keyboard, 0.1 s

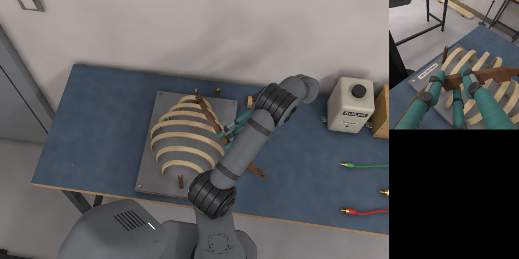R 99 1195 596, -76 58 -28, -64 -69 33, 36. Base. Camera 1400, 0 88 47, 100 0 0

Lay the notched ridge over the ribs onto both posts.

> a9 r4 w5 k3 e3 j1 x9
